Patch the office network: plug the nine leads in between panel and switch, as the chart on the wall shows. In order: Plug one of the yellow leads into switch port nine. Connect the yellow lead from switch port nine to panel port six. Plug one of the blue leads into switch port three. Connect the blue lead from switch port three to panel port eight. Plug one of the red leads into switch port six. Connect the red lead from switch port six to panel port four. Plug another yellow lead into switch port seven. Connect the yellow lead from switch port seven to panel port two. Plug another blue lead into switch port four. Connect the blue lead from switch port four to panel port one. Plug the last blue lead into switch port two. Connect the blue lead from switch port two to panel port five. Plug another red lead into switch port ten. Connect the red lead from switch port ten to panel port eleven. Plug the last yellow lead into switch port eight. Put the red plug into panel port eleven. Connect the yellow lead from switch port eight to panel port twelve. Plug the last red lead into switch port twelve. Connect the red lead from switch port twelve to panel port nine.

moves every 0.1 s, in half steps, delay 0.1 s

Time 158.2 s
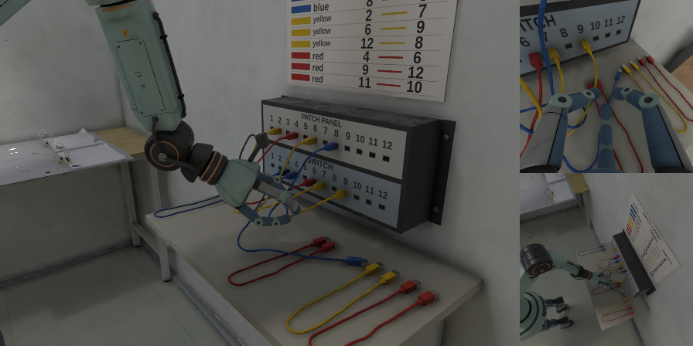C520 R513579412582557503476539411020t500482647i516508646m485508646e441461387

R536514474536546503500
R535516478536546503500i500501500
R534516480538546504500
R533514484539544502500
R535516486539544500500
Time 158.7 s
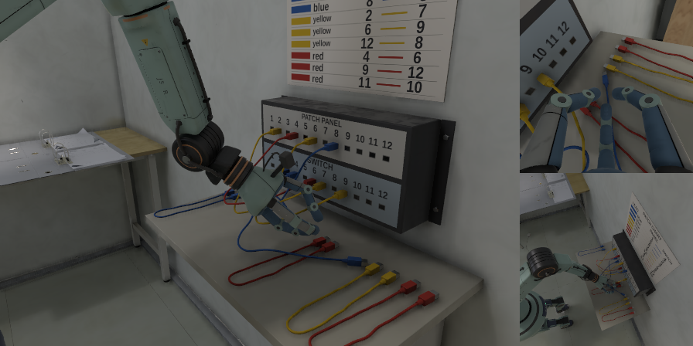C520 R522583405578561488442563448020t500482647i516509646m485508646e446465386

R534520496539544500500
R534522503540544498500
R532522511538540498500
R528520518536536497500
R523516516530528497500
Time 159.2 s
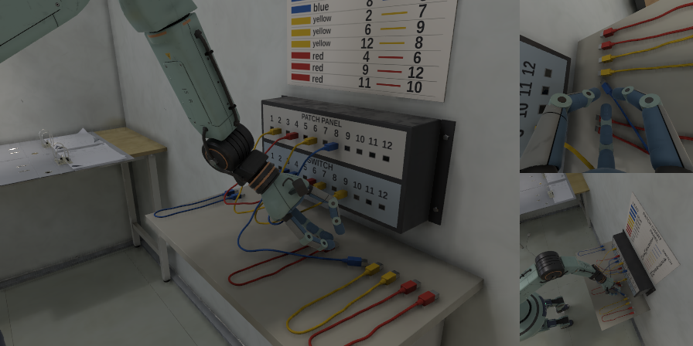C520 R531589406572566481433574500020t500482647i516509646m485509646e452472387

R514512510519518499500
R507506506510508501500m499501501
hold
hold
hold
R516516494
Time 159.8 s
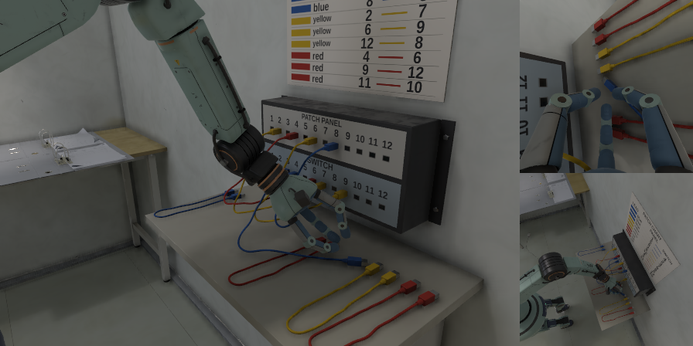C520 R534591408571568481434573518021t500482647i516509646m484509647e454475388

R530530489498498499500
R532534488
R525530492501498498500
R516524496
R507522496
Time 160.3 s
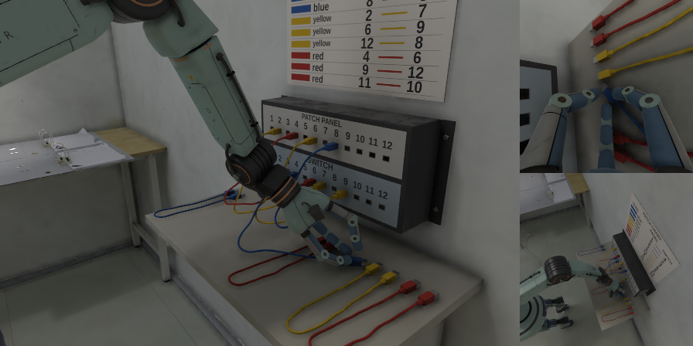C520 R540598406571568482434573516021t500482647i516509646m484510647e458482387

R502512499
hold
R502506501i501502501m500503500
Rt500505500i497500501m505500500
Ri497500501
R500504500t500505500i496500501
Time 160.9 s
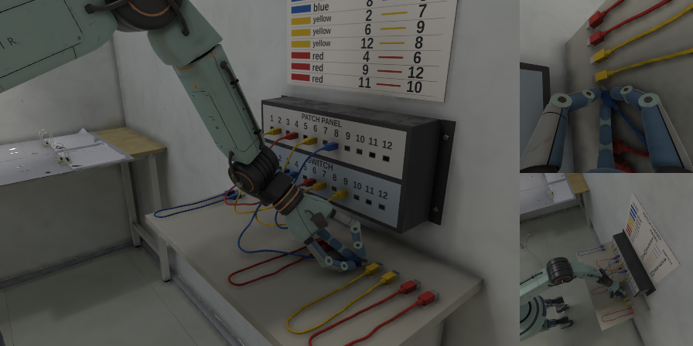C520 R541600405572568482434574517018t500482647i515507646m485507646e459484388

Rt500505500i500503501m500503501
Rt500505500m499503500
Rt500505500i501503500
Rt500505500
Rt500502499i495500499m505500499
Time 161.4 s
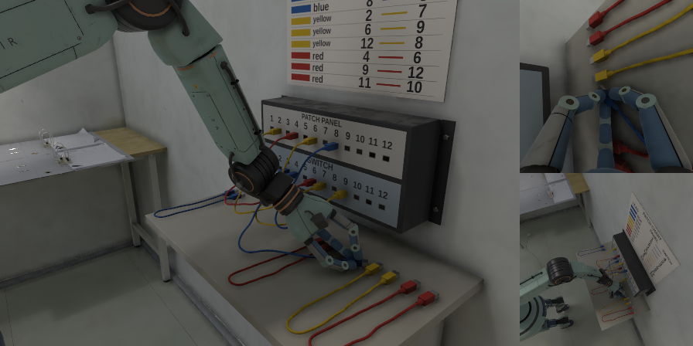C520 R541600405572568482434574517011t500490647i514506646m486506646e460484388

Rt500505496i490497496m510497496
Rt500504497i491497497m509497497
R500500500t500505497i492497496m509497496
R500494500t500505497i491497496m509497496
R498482499t500506497i489496495m511496495
R496470499i488496494m512496494
R495460497t500505497i487495493m513495493
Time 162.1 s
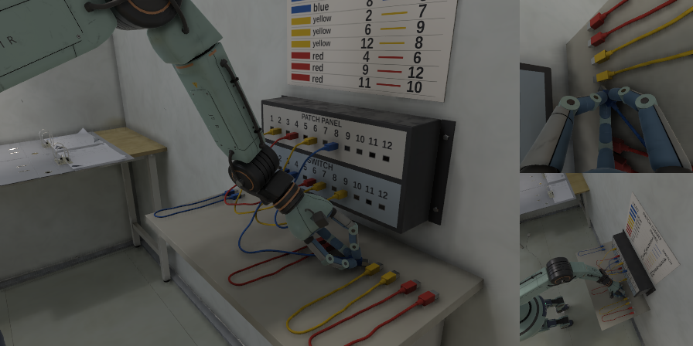C520 R541599405572568482434574516007t500493645i512505646m487505646e459483387

R495456497m514495493
R497460497
R497468497t500506497m512495494
R498480499
R500492500
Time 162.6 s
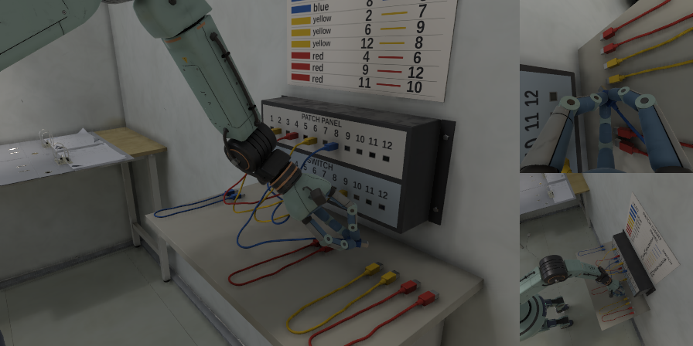C520 R540588404571568482434574516006t500494644i512505646m487505646e456474385

R500498500
hold
hold
R477488508498494501500
R452474516495486505500
R428460523495478505500
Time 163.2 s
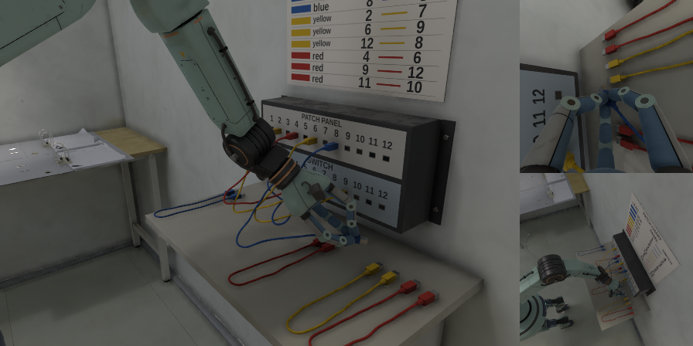C520 R538586405571568483434573515006t500494644i512505646m487505646e454472384

R414452527495474505500
R407448531497470505500
R408448534497470505500
R409448538497470503500
R412448545499468502500
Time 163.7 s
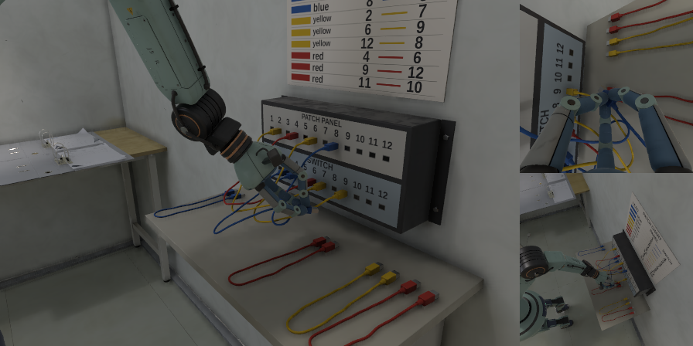C520 R515574413571570498430571495006t500494644i512505646m487505646e439455381

R421448556502466499500
R432450569503464497500
R447454585505466495500
R461460595507470496500
R473466603508470494500
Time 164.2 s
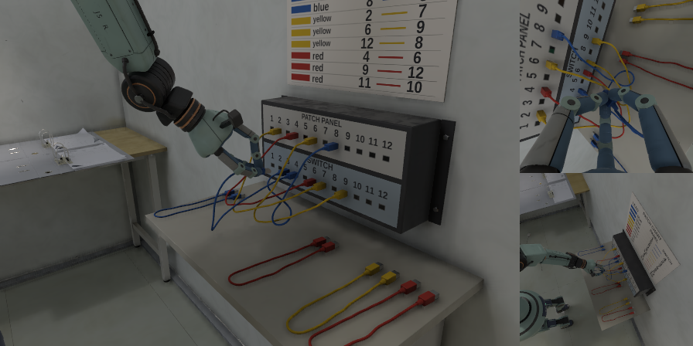C520 R495560430570568521436573475006t500494644i512505646m487505646e425444376

R483468603508472492500
R490470603508476492500
R496474596508478494500
R510482579505484495500
R526492565505490495500
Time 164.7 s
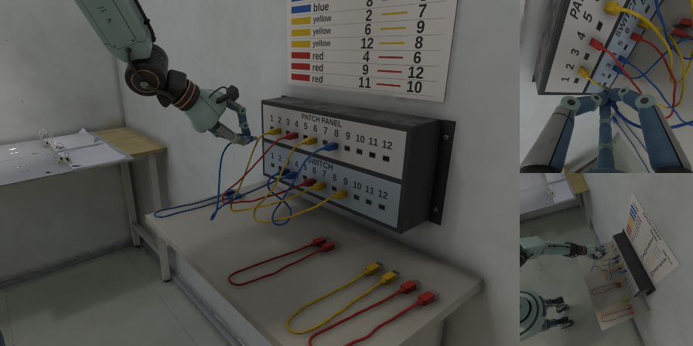C520 R490551458566562542448578466006t500494644i512505646m487505646e423446381

R535500546
R534504528
R519502513
R507500504
hold
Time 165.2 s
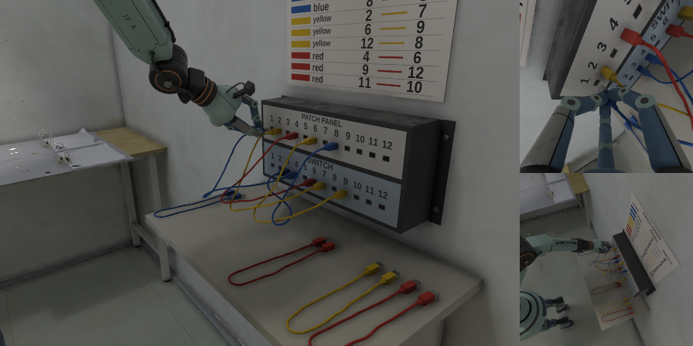C520 R497551470565560546451580465006t500494644i512505646m487505646e427451387

hold
R509500504499500502500
R516500510499500504500
R512500509
R507500506
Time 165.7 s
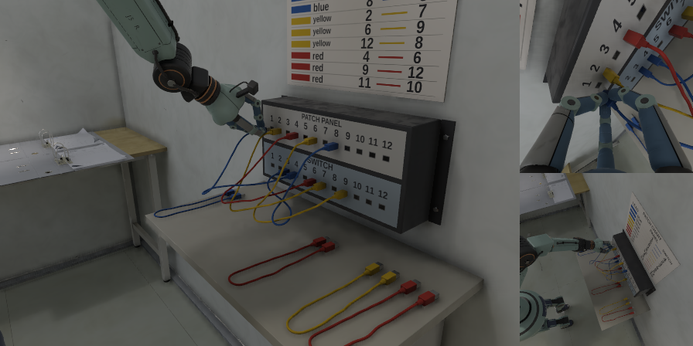C520 R499551471565561546450579465006t500494644i512505646m487505646e428452387

R507500504
R509500504
R511500507
R512500509
R514500510
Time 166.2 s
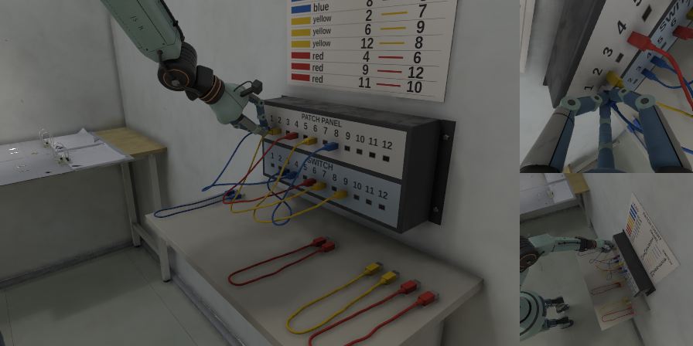C520 R500551472564561546450579465006t500495644i512506646m487505646e428453388

R518502511m513495493
Ri489493494
hold
R511504507
Rm514497494
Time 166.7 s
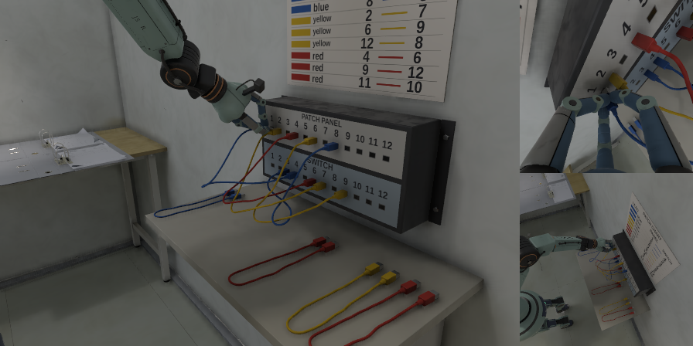C520 R501550473564561546450579465004t500498642i510508645m486503646e429454388

hold
hold
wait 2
R502504499
R492504492
R485504488
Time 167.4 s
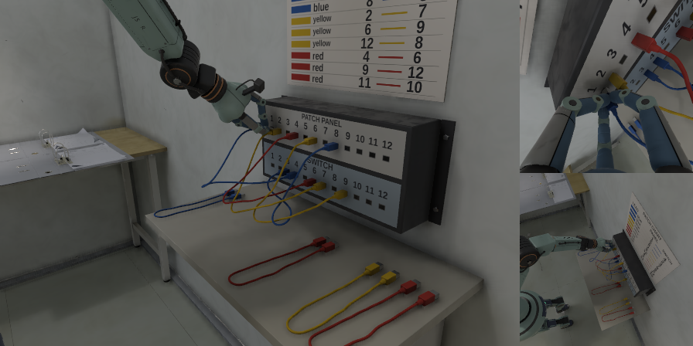C520 R501550473564561546450579465004t500498643i510507645m486503646e429453388

R481502487500498500500
R486498490
hold
hold
hold
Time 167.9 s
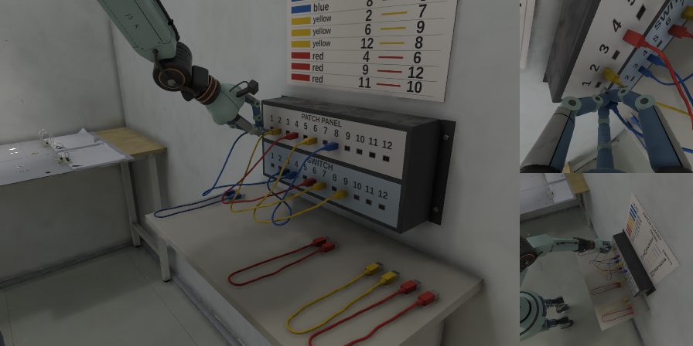C520 R498551470564561546450579465004t500497643i511505646m486503646e427451386

R505498505494502498500
R507498512488504497500
R507498514485504494500
R505498512487504495500
R503500505492504498500
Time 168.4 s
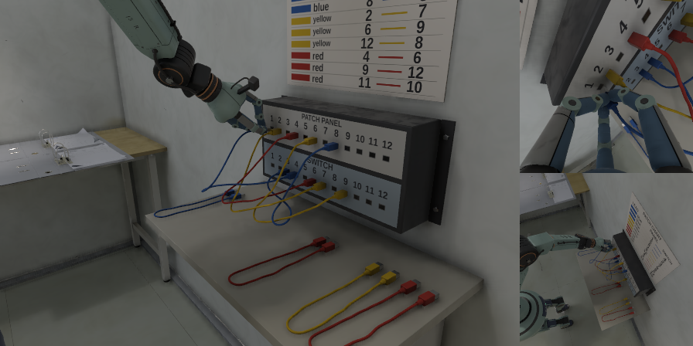C520 R499550472567563541452578460004t500497643i511505646m486503646e427453389

R502500501
hold
hold
hold
R501500502
R503498503
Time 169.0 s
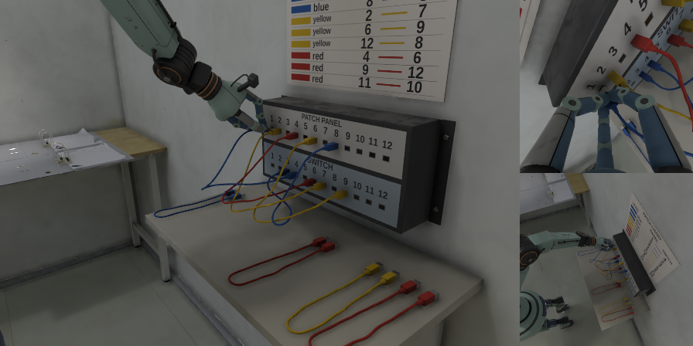C520 R500550473568563538452577458004t500497643i511505646m486503646e427454390

R507500504
R509500506
R509500506
R511500507
R512500509
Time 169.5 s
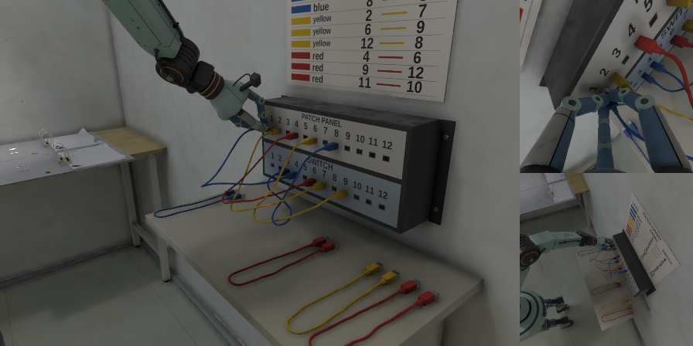C520 R501550474568563538452577458004t500497643i511506646m486503646e428455391

R511502507
Rt500501500i489492494
hold
hold
hold
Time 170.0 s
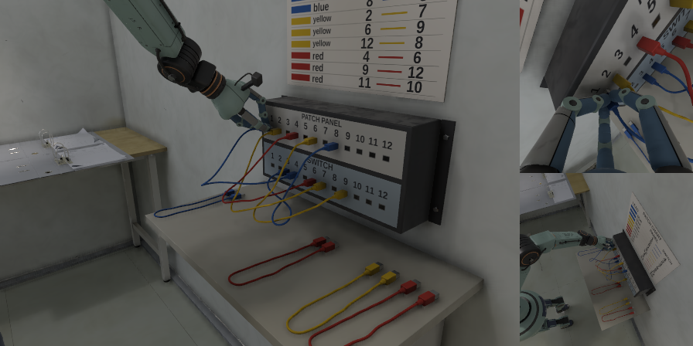C520 R502550475568563537451577458003t500498643i511507646m486504646e428455391

R509502504504496499500t500502499i487491492m516495492
R512502503508492500500t500503498i485490491m517494491
R512504503508490500500t500503498i485490490
R512504503509490498500i486490491m518494490
R512504503506494500500
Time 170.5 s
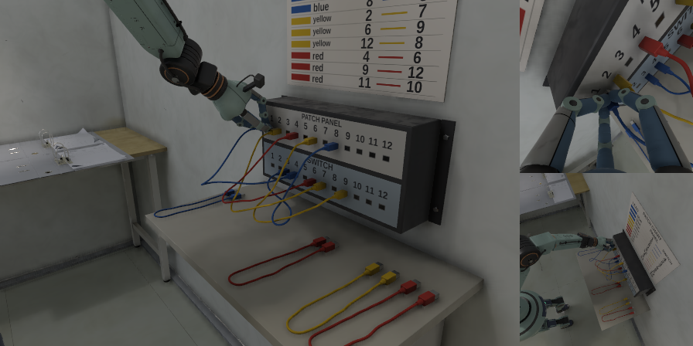C520 R502550475566562543453578459002t500499642i510506645m486504646e429455390

hold
hold
R506504502t500502499i490493494m514496493
R501504498502498499500t500501499i496498498m505499498
R492506492506498491500t500499500i501501500m499501500
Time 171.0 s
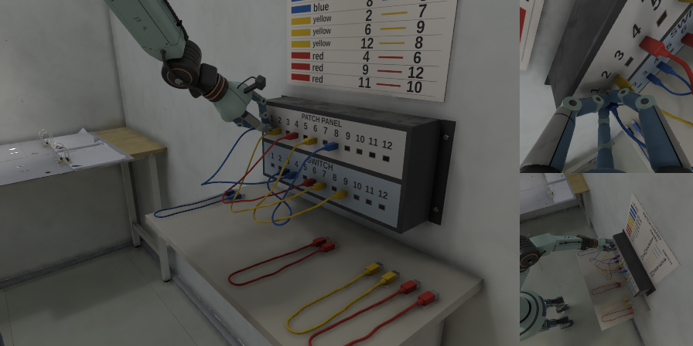C520 R502550474565561546454579460003t500498642i510505645m486503646e429454389

R485508486512498485500t500497500i503502500m498502500
R477506484516498479500t500496500i505504500m497503500
R475504485515498481500t500496500
R484504492509498490500
Rt500493502i501502502m501501500
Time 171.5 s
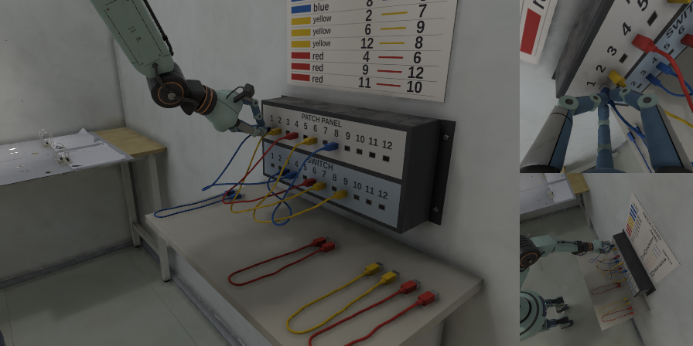C520 R498551471572547552466588468011t500494643i513507644m482505646e428454389

Rt500492503i501502502m502502500
Rt500498504i499501502m506501500
Rt500500502i497499501
Rt500502501i496498500m505499500
Rt500505500i495497500m505498500
